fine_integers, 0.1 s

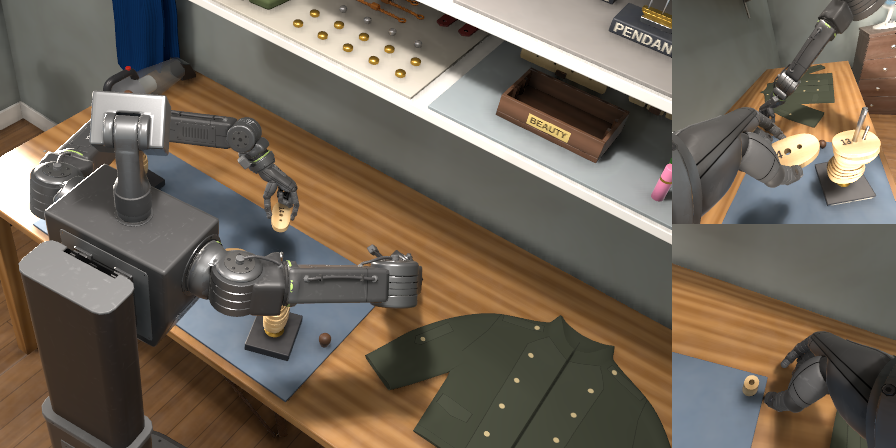R 604 -346 89, 13 35 -93, 94 -34 0, 25, tips 13 14 104, 13 65 105, 6 37 62, -9 34 56, -18 33 50. L 443 -93 294, -41 -22 -88, -47 88 0, 23, tips 14 -16 104, 13 -67 105, 5 -38 53, -9 -36 47, -18 -35 43. Base. Camera -753 -722 1596, 67 27 -70, 47 -87 11
60419,-34565,8856,-23667,-16545,-4569,2485,1274,1356,10449,1277,6519,10544,558,3683,6180,-875,3385,5561,-1805,3276,4987,44326,-9273,29430,6421,-25874,1572,2346,1366,-1617,10442,1336,-6674,10529,525,-3772,5267,-893,-3597,4701,-1829,-3510,4275,0,0,0

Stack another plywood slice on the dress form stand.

60399,-34559,8875,-23665,-16546,-4576,2483,1305,1383,10447,1280,6525,10543,559,3658,6139,-860,3393,5591,-1742,3284,4925,40944,-11872,33397,4071,-25931,1106,883,1520,-3858,9836,1525,-4453,10027,527,-3774,5259,-913,-3623,4691,-1765,-3428,4335,0,6,1
